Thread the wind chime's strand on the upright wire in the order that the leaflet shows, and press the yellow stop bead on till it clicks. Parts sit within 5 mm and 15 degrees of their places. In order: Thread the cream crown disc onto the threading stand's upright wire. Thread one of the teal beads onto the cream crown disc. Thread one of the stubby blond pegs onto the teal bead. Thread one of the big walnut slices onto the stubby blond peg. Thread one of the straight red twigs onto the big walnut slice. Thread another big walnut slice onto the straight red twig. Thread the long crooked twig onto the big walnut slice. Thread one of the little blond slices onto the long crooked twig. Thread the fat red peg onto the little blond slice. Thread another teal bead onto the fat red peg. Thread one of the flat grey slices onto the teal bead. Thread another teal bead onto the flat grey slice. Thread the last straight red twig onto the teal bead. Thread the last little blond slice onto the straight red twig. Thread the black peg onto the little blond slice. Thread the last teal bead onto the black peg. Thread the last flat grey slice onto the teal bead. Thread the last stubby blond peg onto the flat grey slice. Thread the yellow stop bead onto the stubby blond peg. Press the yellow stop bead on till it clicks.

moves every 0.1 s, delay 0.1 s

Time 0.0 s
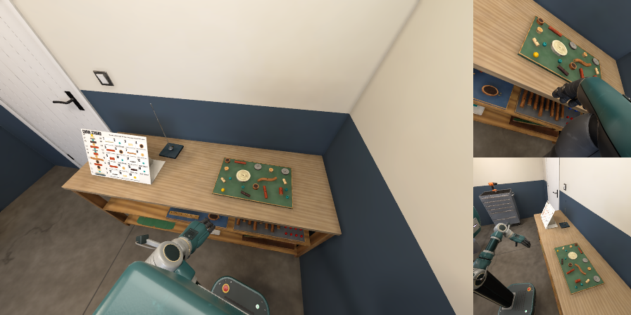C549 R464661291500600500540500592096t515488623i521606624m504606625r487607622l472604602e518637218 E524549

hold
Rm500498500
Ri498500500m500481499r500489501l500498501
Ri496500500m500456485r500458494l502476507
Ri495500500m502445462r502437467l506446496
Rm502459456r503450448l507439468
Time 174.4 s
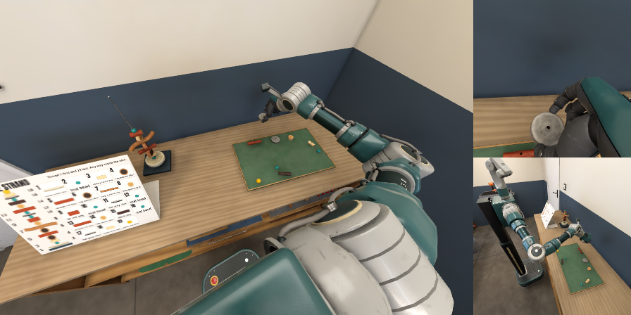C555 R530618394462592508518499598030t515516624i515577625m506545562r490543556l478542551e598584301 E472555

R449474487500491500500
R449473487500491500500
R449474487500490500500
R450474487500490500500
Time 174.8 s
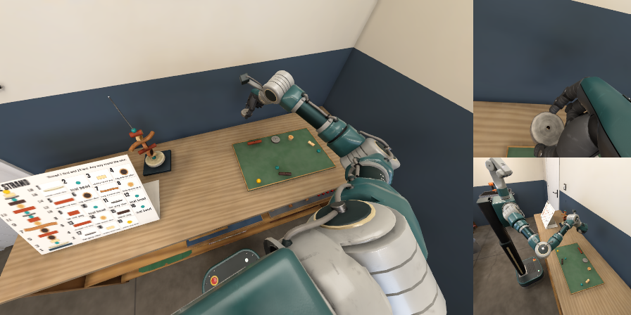C555 R509608389462593503505499600030t515516624i515577625m506545562r490543556l478542551e588589308 E472555

R450474486500490501500
R449473486500490501500
R449474487500491500500
R449474487500491500500e462495522
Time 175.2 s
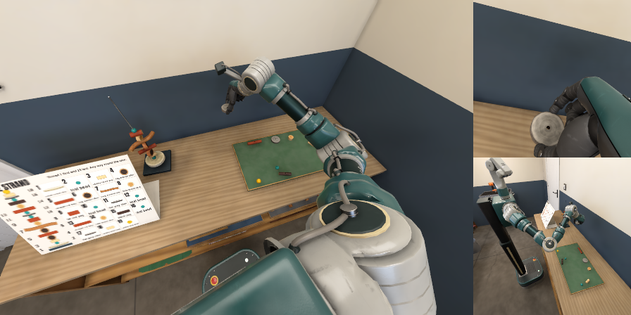C555 R489598383462592497491499600030t515516624i515577625m506545562r490543556l478542551e575591317 E472555

R449474487500491500500
R450473487501490500500
R449474487501490500500
R449474486500491501500
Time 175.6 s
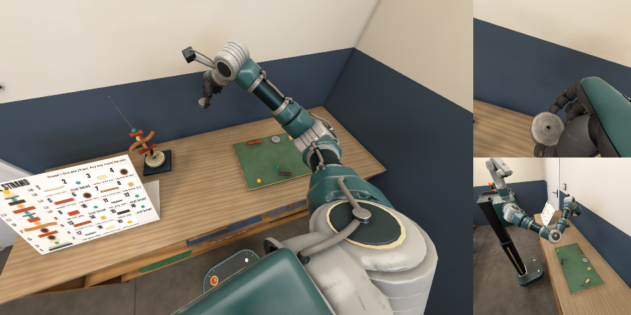C555 R469587378463593493478499597030t515516624i515577625m506545562r490543556l478542551e558588326 E472555

R449474486500491501500
R449474486500491500500
R450473487501491500500
R449473487501491500500
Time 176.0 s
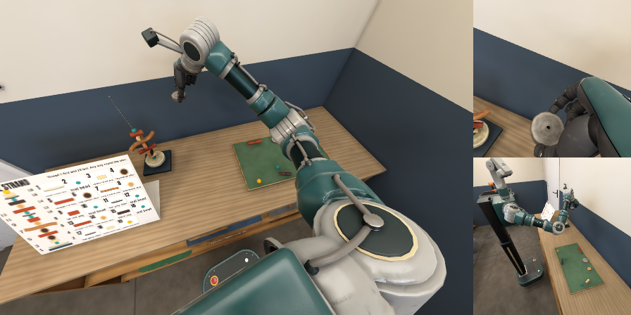C555 R448577373464592488465499594030t515516624i515577625m506545562r490543556l478542551e540583331 E472555

R450474487500490500500
R449474486500490500500
R449476486501491501500e458474499
R449480486501491501500
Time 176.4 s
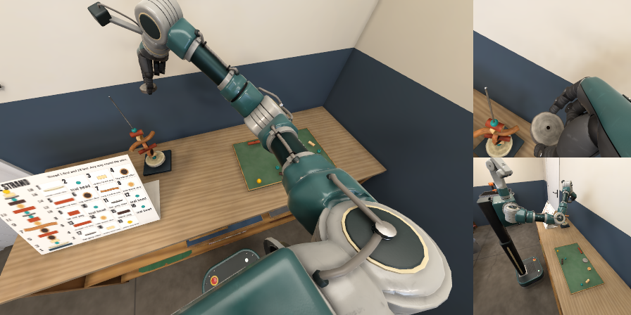C555 R428566368466593483452499588030t515516624i515577625m506545562r490543556l478542551e521574333 E472555

R449490486500491501500
R447500486500491500500
R454509488501493500500
R466513491501496501500
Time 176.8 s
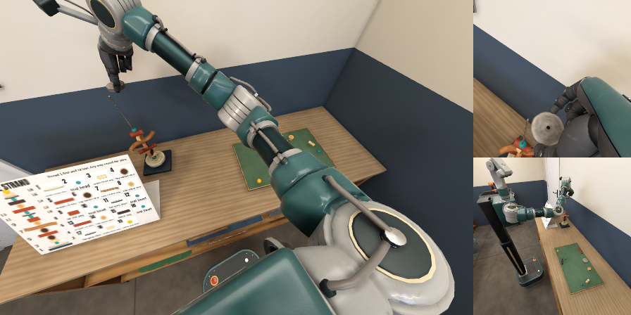C555 R407563363469593478441499581030t515516624i515577625m506545562r490543556l478542551e505565330 E472555

R483511495
R494505497
hold
hold
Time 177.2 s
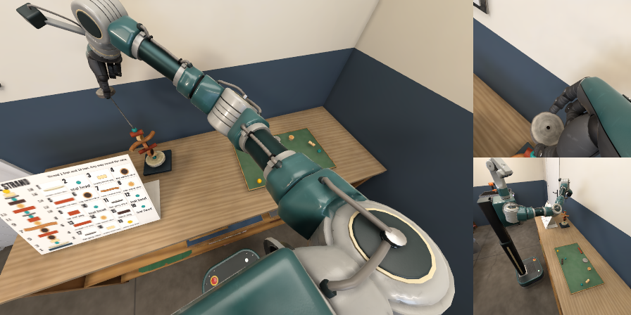C555 R400567361469592478440498580030t515516624i515577625m506545562r490543556l478542551e498565327 E472555

hold
hold
R500500499
R500501499
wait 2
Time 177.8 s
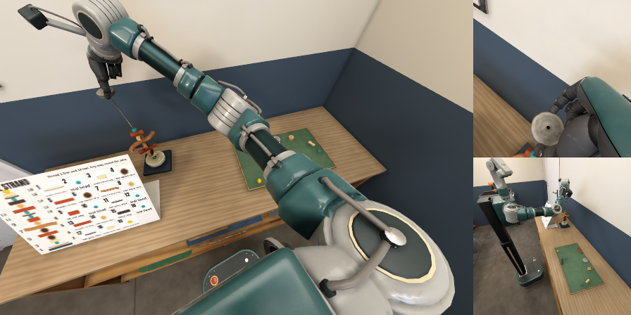C555 R400567361469592478440498580030t515516624i515577625m506545562r490543556l478542551e498565327 E472555

hold
R500500498t502509499i500491499
R500502498
R500505498
R500506498
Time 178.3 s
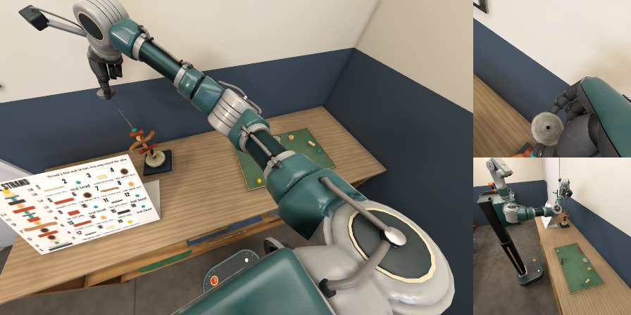C555 R400568361469592478440498580030t516516624i515577625m506545562r490543556l478542551e499566327 E472555

R500506498
R500505498
R499505498
R499504498
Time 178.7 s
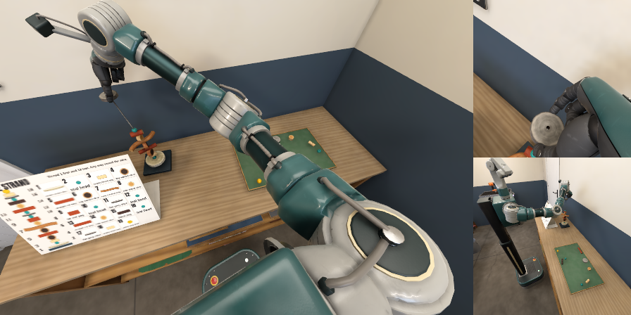C555 R400570361468592478440498580030t516516624i515577625m506545562r490543556l478542551e499567327 E472555

hold
Rt499509499
hold
R500500498
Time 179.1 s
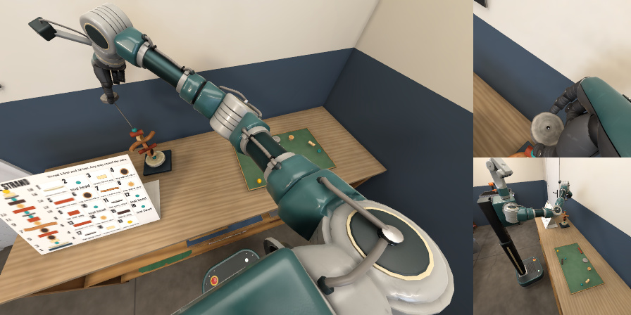C555 R400571361468592478440498580030t516516624i515577625m506545562r490543556l478542551e499568327 E472555

R500508499
R500522499
R500538499
R500549499
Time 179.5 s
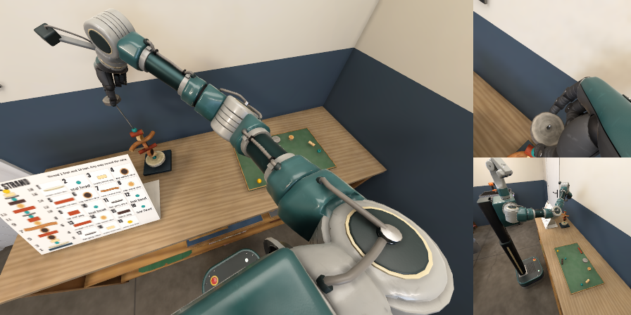C555 R400575361469592478440498580030t515516624i515577625m506545562r490543556l478542551e500571327 E472555

R500552499e509526496
R500549499
R500539498
R500528498i501492499
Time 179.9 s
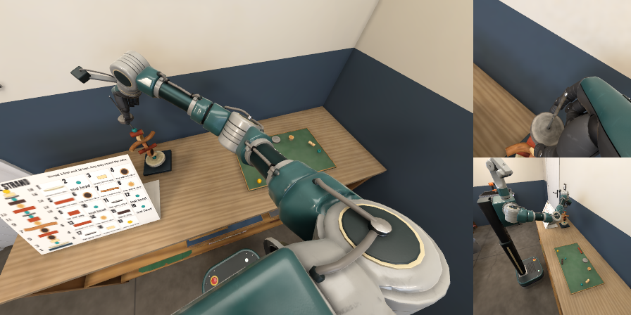C555 R400595362469592478440498580030t515516624i515576625m506545562r490543556l478542551e504581325 E472555

R500515498t500504500i501496500
R500507499t500499500i499500500
Ri500501500
R500500498500500499500t500498500i500502500
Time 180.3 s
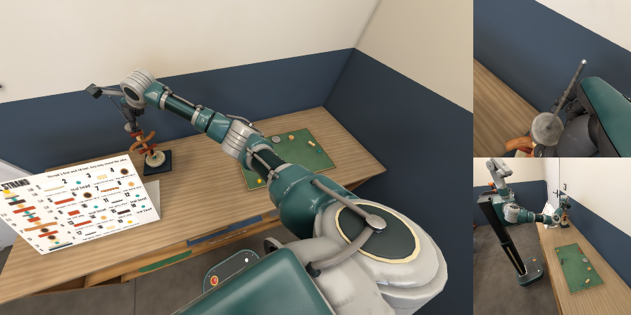C555 R400603362468592478440498580031t515515625i515577626m506545562r490543556l478542551e505586324 E472555

R499499498t500498500i500502500
Rt500497500i500503500
Ri500503500m500499504r500499504l500499503
Rm500498507
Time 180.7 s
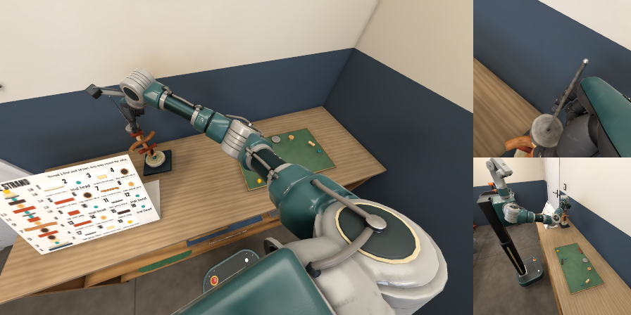C555 R400604362469593478440499580034t515513624i514580626m506545562r490543556l478542551e504585324 E472555

R509497505m500499508r500498507l500498506
R522493515m500500506
R538494520500499500500m500500505r499501503l500500503
R549497517t500501500i500499500r500499503l501500503
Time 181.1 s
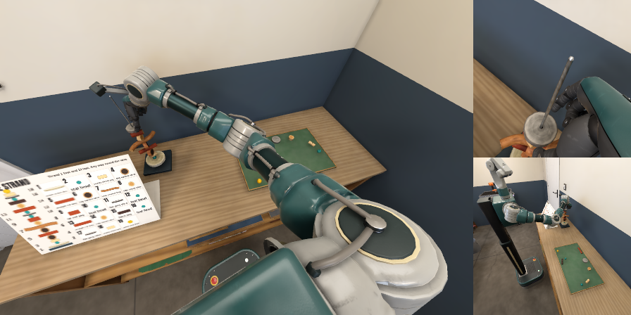C555 R404603365469593478440499580036t515512624i514582626m506544571r490541563l478539557e507585325 E472555

R555506508500498500500t500506500i501494500r500499503
R556512499500497500500t500512500i501488500
R555518493500496500500t500511500i500488500
R555519492500496500500t500511500e555515495
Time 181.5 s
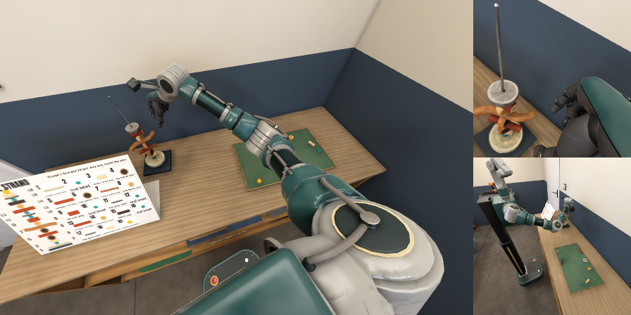C555 R425604369469593478438498578028t515517625i515576626m506543574r490540566l479539559e525591327 E472555

R555519492500496500500t500503500i500494500
R555519492499496500500t500503500
R555520491499496499500t500502499i500496499
R555519492500496499500t501507498i501492498m500500498r500500498l500500498
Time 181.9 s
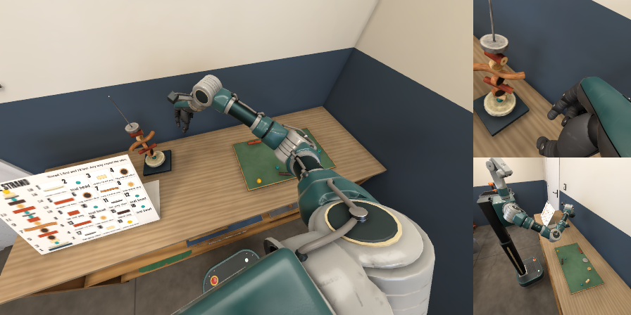C555 R448612366470593477434498575014t515525625i515566626m506543574r490540566l479539560e548597324 E472555

R555519492500497500500t500501500i500498500m500500501r500500499l500499500
R556519492499497500500t500504499i500496499m500500499r500500499l500500499
R556519492499496500500t500505499i501495499m500500497r500500497l500500497
R555518492500496500500t500499501i500503501m500500501r500500501l500500501
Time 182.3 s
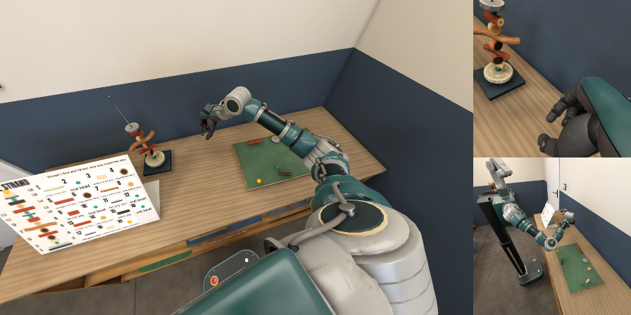C555 R470620364472593475431498572008t515529624i516562625m507543574r490540565l479539559e569598316 E472555

R555519492500496500500i499506501
R555519492500497499500m500500502r500500502l500500502
R555519492500497499500m500501501
R555519492500496500500
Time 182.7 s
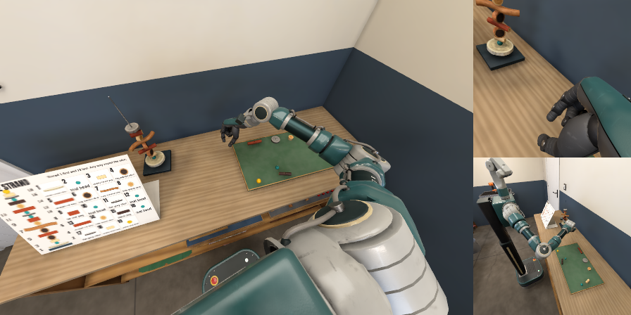C555 R493628361473593474427498568010t515529625i515565625m507543574r490540566l478539559e588593306 E472555

R556519492499496500500
R556519492499497500500
R555519492500497499500
R555519492500496499500
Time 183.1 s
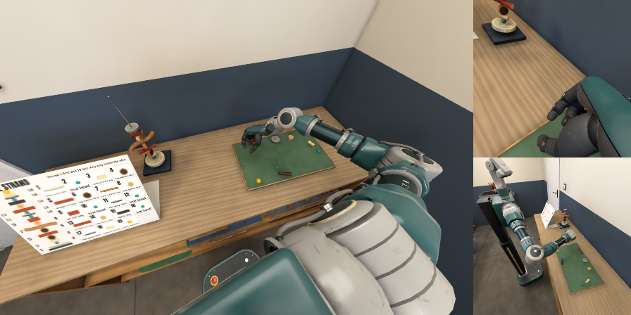C555 R516636358474593473424498565012t515528625i515566625m507544575r490540566l478539559e602582296 E472555

R555519492500496500500
R555519492500496500500
R551524492500497500500
R545531492500497499500
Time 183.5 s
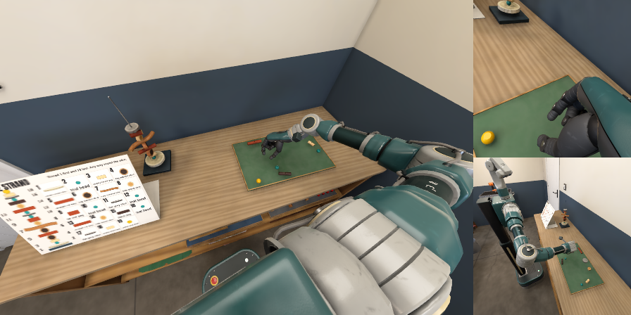C555 R538644356476593472421498561012t515528625i515566625m507544575r490540566l478539559e609573290 E472555

R530535493
R514532497
R502522498
R498510499
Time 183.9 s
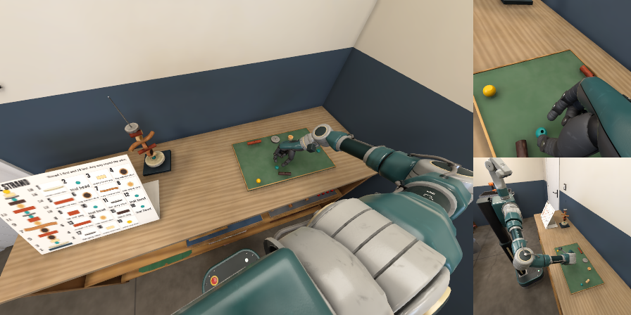C555 R551657354477593471419498559012t515528625i515566625m507544575r490540566l478539559e608581286 E472555

R499502498
R500499499500500500500
hold
R499499499
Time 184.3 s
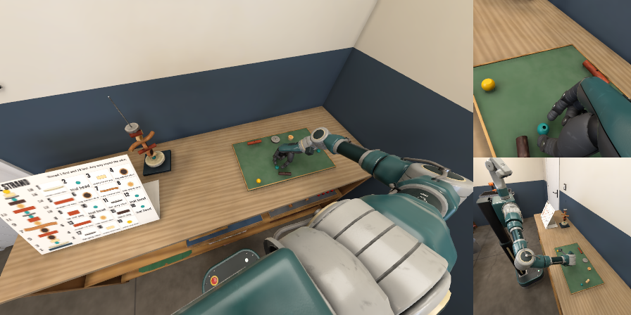C555 R551660354477593471419498559012t515528625i515566625m507544575r490540566l478539559e607583286 E472555

R498501498
R498502498
R497504498
R497505498
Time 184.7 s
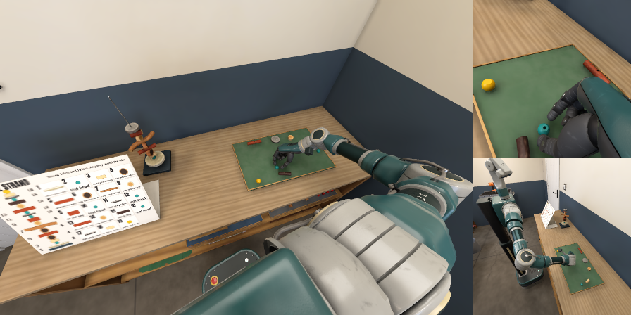C555 R551661354477593471419498559012t515528625i515566625m507544575r490540566l478539559e607584286 E472555

R498505498
R499505499
R499505499
R499505498
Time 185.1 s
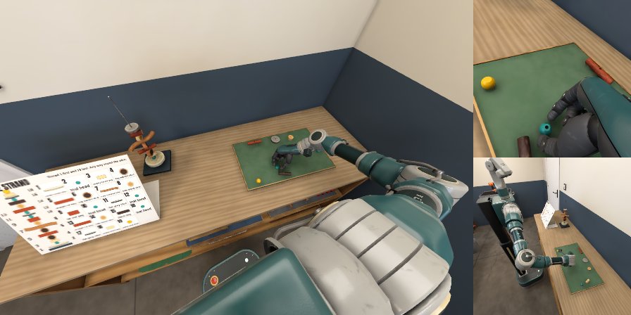C555 R550663354477593471419498559012t515528625i515566625m507544575r490540566l478539559e606586286 E472555

R499505498
R499505499
R500499499
hold
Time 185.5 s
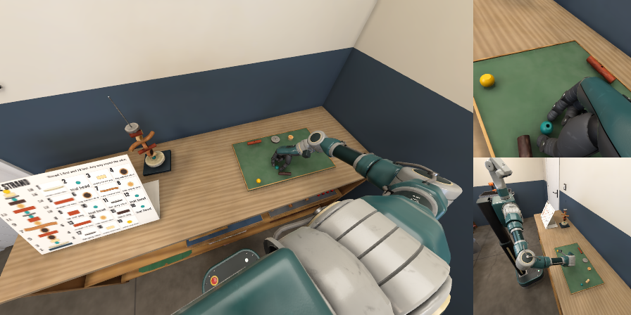C555 R550665355477593471419498559012t516528625i515566625m507544575r490540566l478539559e605588286 E472555

R499499498t499500499
hold
Rt499500500
hold
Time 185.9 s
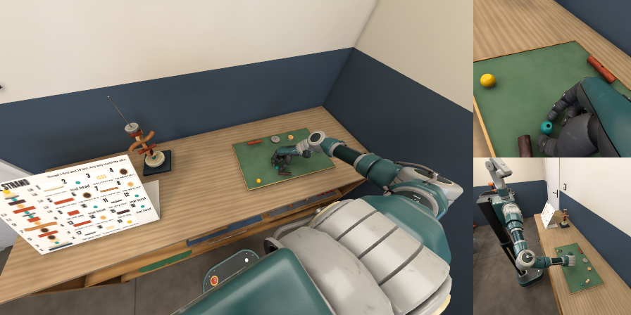C555 R550665354477593471419498559012t515528624i515566625m507544575r490540566l478539559e606587285 E472555

hold
Rt500505500i500496500
hold
Rt500506500i500496500
Rt500505500i500495500
Rt500503499i500497499m500500499
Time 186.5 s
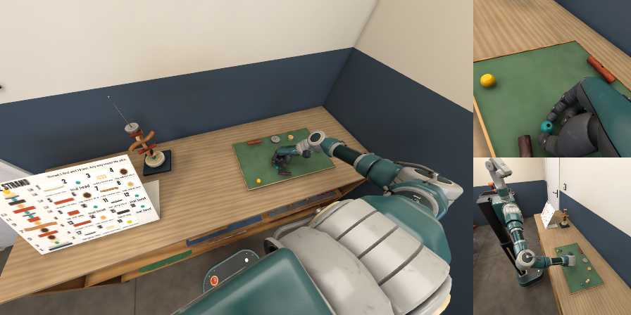C555 R550665354477593471419498559007t515532625i515563626m507544575r490540566l478539559e606587285 E472555

Rm500500498r500501499l501500499
Rm500500497r500501498l501500498
hold
Rm500499498r500500498
hold
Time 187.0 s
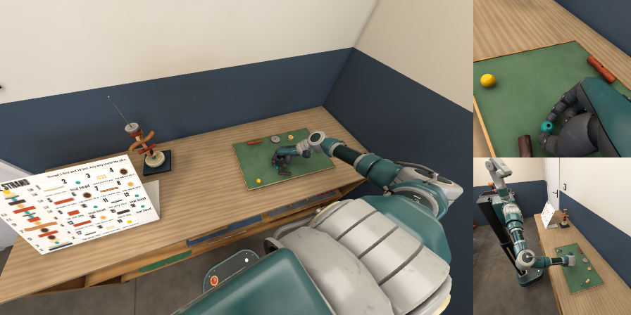C555 R550665354477593471419498559006t515532624i515562625m507544571r490541563l479539557e606587285 E472555

hold
R499487499
R498471499
R488459500
R473458500500501500500
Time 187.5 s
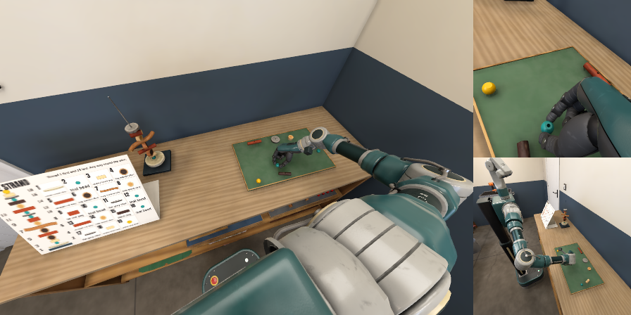C555 R549657354477593471419498559006t515532624i515562625m507543571r490541563l479539557e607583285 E472555

R460460501500503500500
R455464501500503500500
R453466502500503500500
R452466502500503500500
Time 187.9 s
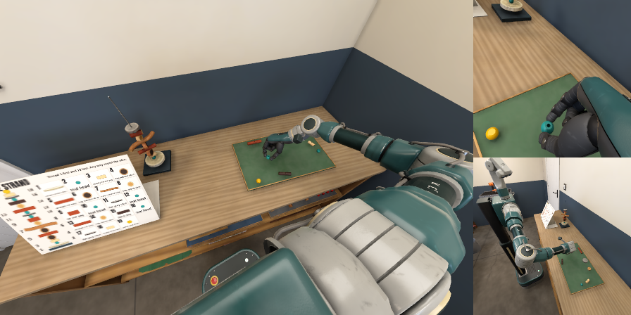C555 R534642355477593472421499561006t515532624i515562625m507543571r490541563l479539557e609573290 E472555

R452466502500503501500
R452467501500503501500
R452467501500503500500
R452467501500503500500
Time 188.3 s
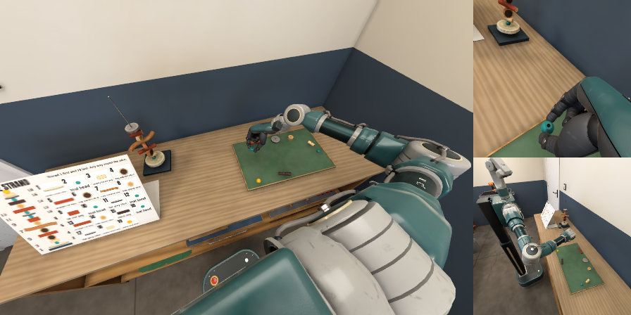C555 R515629356475593472423499564006t515532624i515562625m507543571r490541563l479539557e604576296 E472555

R452467502500503501500
R452467501500503501500
R452466501500503500500
R452466501500503500500
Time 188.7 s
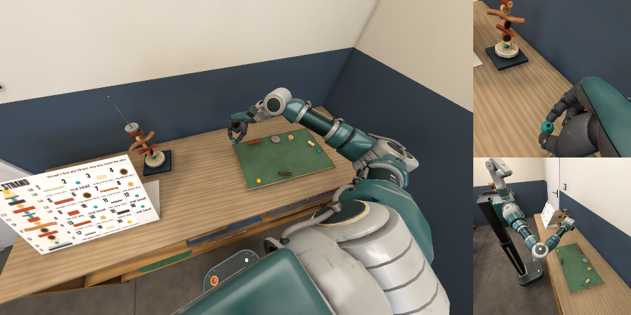C555 R495615357474593473426499567006t515532624i515562625m507543571r490541563l479539557e594585305 E472555

R452467501500503500500
R453467501500503500500
R453467501500503500500
R453466501501503501500
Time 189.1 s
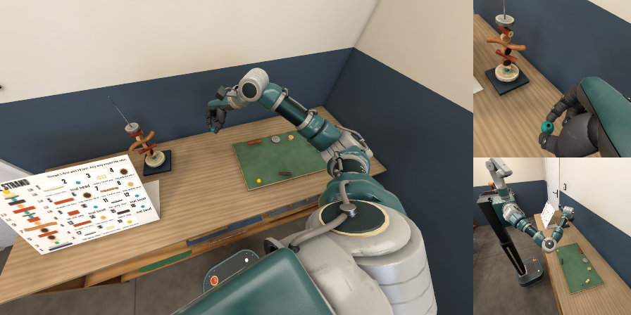C555 R476602357473593474429499570006t515532624i515562625m507543571r490541563l479539557e577590316 E472555

R452467501501503501500
R452467501500503500500
R452467501500503500500
R453466501500503500500
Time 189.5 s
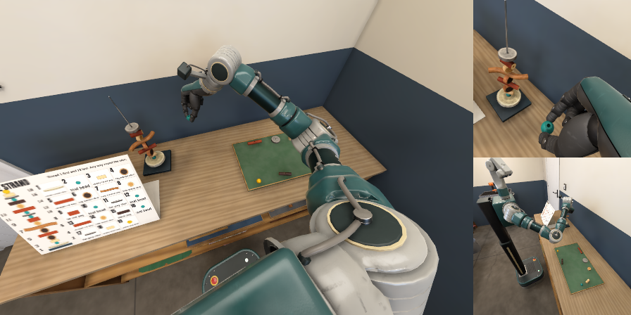C555 R457588358472592474432499573006t515532624i515562625m507543571r490541563l479539557e557588326 E472555

R453467501501503500500
R453467501501503500500
R453467500501503500500
R453467501500503500500
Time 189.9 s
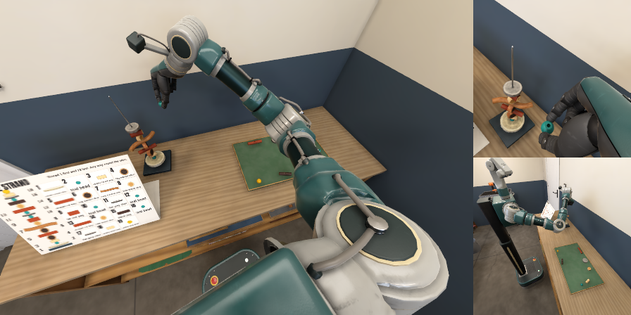C555 R438575359471593476435499576006t515532624i515562625m507543571r490541563l479539557e537580332 E472555

R451469501500503501500e453469502
R450473501500503501500
R448483501501503500500
R446496501501503500500
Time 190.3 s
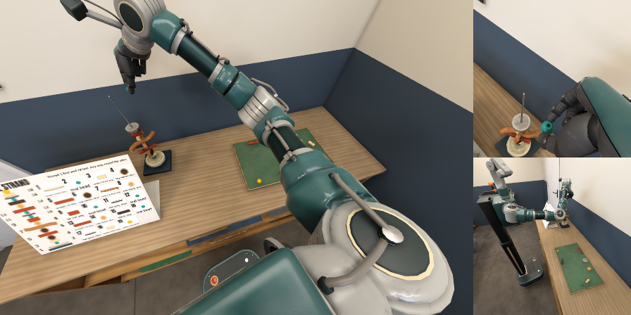C555 R418563360470592476438500578006t515532624i515562625m507543571r490541563l479539557e517568333 E472555

R453508501
R466514501501502501500
R482512500
R494506499
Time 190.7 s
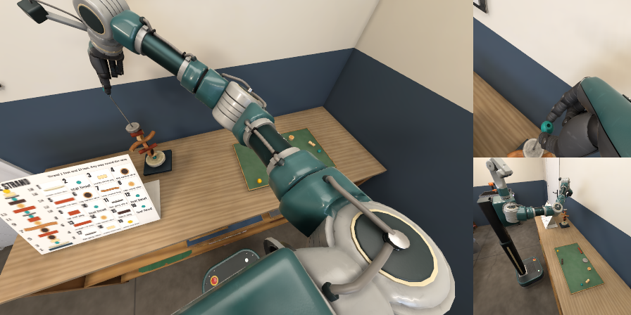C555 R402566361470592477440500580006t515532624i515562625m507543571r490541563l479539557e502562329 E472555

hold
hold
hold
R499502499501500499500
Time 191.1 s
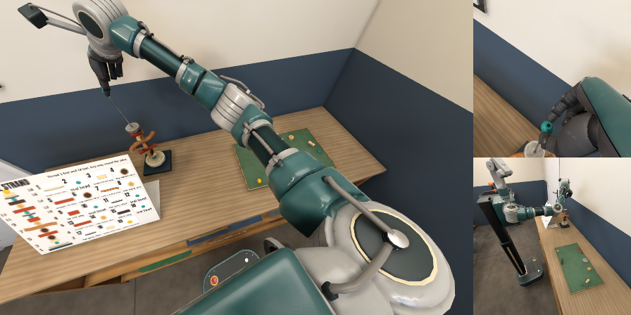C555 R401567361469592478440499580006t515532624i515562625m507543571r490541563l479539557e500563328 E472555

R499503498503500498500
R499505498503500498500
R500505498
R500506499
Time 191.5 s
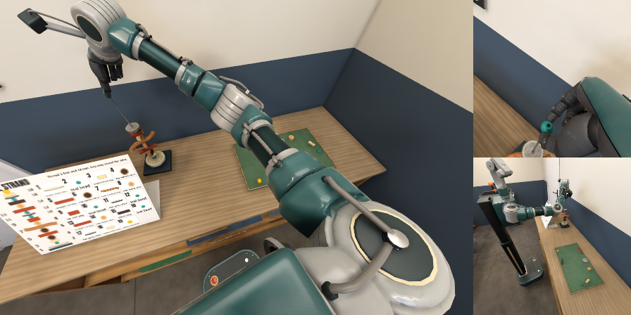C555 R401569361471594480440498580006t515532624i515562625m507543571r490541563l479539557e500563328 E472555

R500505498
R500505498
R499505498t501503500i500499500m500500499l500501499
R499505498
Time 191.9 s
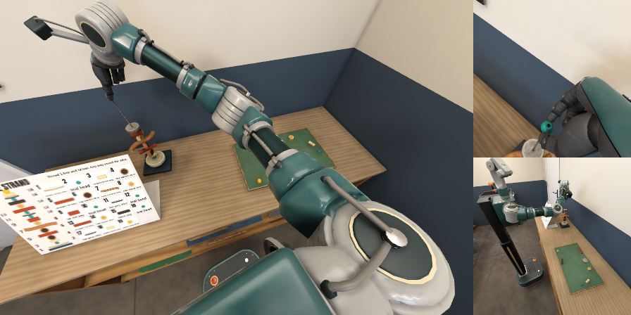C555 R401571362471594480440498580006t515532624i515562625m507543571r490541563l479539557e501564328 E472555

R499506498
hold
R500502499
hold
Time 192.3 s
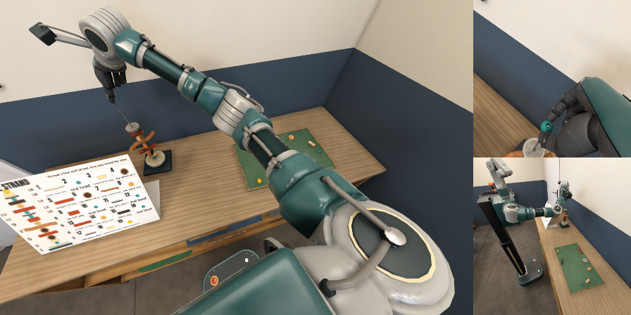C555 R401573362471594480440498580006t515532625i515563625m507543570r490541563l479540556e501566328 E472555

hold
R500512498
R500525498
R500540498500500499500
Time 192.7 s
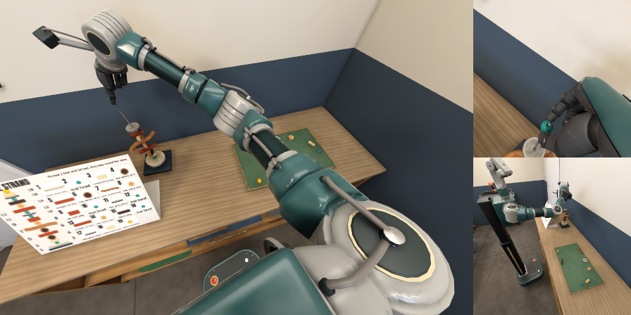C555 R401576362471594480440498580006t516532625i515563625m507543570r490541563l479540556e501567328 E472555

R500544499e507521498
R500545498
R500539499
R499529498
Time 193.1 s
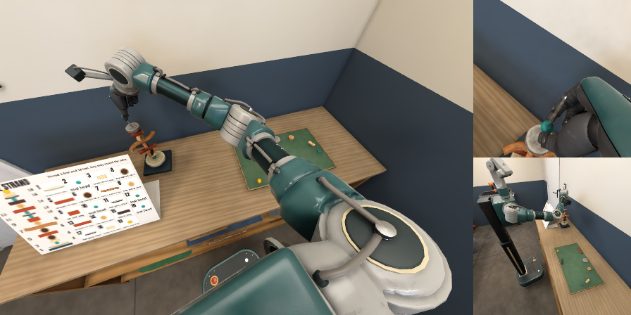C555 R401593362471594480440499580006t516532625i515563625m507543570r490541563l479540556e504576327 E472555

R499519498t500501499
R500510498t500501500i500499500
R500504499t500499500i500501500
R500501499t500499500i500502500
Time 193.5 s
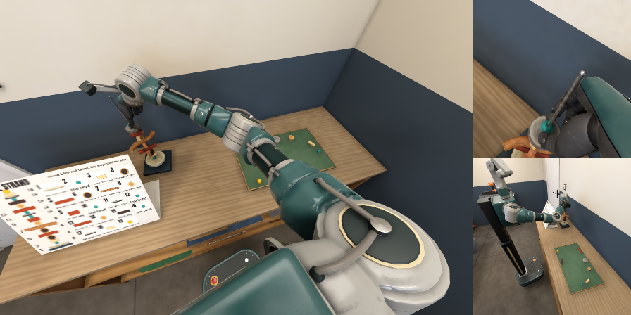C555 R401601362471594480440499580006t516532625i515563626m507543570r490541563l479540556e505581326 E472555

Rt500498500i500502500
Rt500497500i500503500
Rt500494500i500504500m500500501r500500501l500500501
Rt500496500i500503500m500500502r500500502l500500502
